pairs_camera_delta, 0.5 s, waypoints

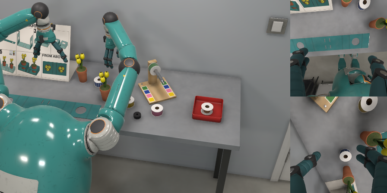R -158 -186 1886, 2 75 66, -41 61 -68, 79, tips 0 -49 145, 12 47 147, -12 47 146. L -435 -184 1705, 2 75 66, 95 20 -25, 126, tips 0 75 145, 12 -74 147, -12 -74 147. Base. Camera 1272, -2 -75 -66

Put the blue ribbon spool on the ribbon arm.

R: position x=-76 y=+51 z=+54 rotation rx=+0.0 ry=-0.1 rz=-0.1 grip=+1 thumb thumb_x=+0 thumb_y=+0 thumb_z=+0 index index_x=+0 index_y=+0 index_z=+0 middle middle_x=+0 middle_y=+0 middle_z=+0 | L: position x=+1 y=+0 z=+0 | base forward=+0 left=+0 turn_left=+0.0
